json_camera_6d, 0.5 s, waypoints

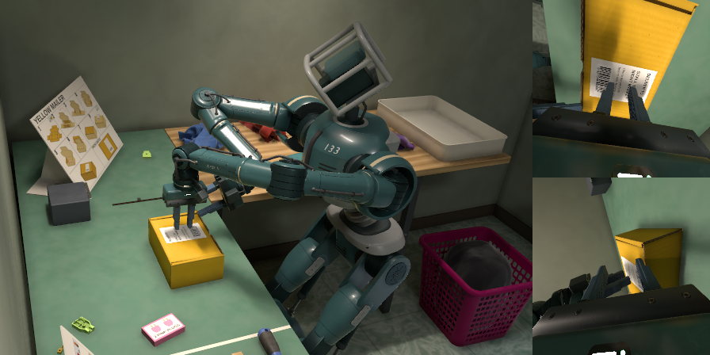R -193 78 1643, -88 43 -20, 25 77 58, 50. L -229 128 1574, -12 88 46, -91 10 -41, 26. Base. Camera 991, 9 -87 -48
{"right": {"position": [-0.193, 0.078, 1.643], "rotation": [-0.403, -0.462, 0.790, 0.252, 0.773, 0.581], "gripper": 0.050}, "left": {"position": [-0.229, 0.128, 1.574], "rotation": [0.405, 0.464, -0.788, -0.907, 0.096, -0.411], "gripper": 0.026}, "base": [0.000, 0.000, 0.000]}

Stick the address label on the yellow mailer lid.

{"right": {"position": [-0.223, 0.045, 1.678], "rotation": [-0.402, -0.463, 0.790, 0.253, 0.773, 0.582], "gripper": 0.050}, "left": {"position": [-0.211, 0.147, 1.595], "rotation": [0.406, 0.464, -0.788, -0.906, 0.094, -0.412], "gripper": 0.026}, "base": [0.000, 0.000, 0.000]}
